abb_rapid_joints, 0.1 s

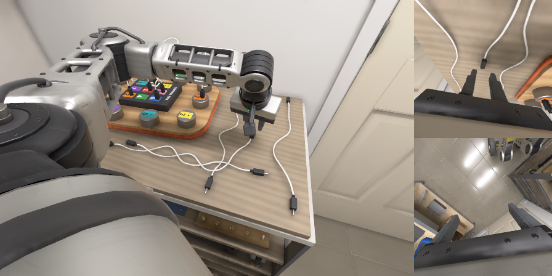R joints -6 116 28 105 -60 102 -154, 343 -381 292, 0 0 -100, 0 100 0, 110. L joints 82 63 -87 116 61 -81 75, 475 291 77, 40 14 -91, -34 94 0, 29. Torso joints 346. Base. Head 49 44. Camera 94 62 423, 48 55 -69, 75 -66 0
T_ROB_R: MoveAbsJ [-6.5,115.6,27.8,104.7,-59.6,101.5,-154.3], vmax, fine, tool0;
T_ROB_R: g_MoveTo 110.0;
T_ROB_L: MoveAbsJ [81.7,62.8,-86.6,115.5,60.7,-81.0,75.1], vmax, fine, tool0;
T_ROB_L: g_MoveTo 28.8;
Set_torso [345.7];
Set_base [0.0,0.0,0.0];
Set_head [48.7,43.5];

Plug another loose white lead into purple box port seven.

T_ROB_L: MoveAbsJ [79.6,63.6,-88.0,118.7,52.3,-79.1,79.3], vmax, fine, tool0;
T_ROB_L: g_MoveTo 23.8;
Set_head [48.6,43.5];
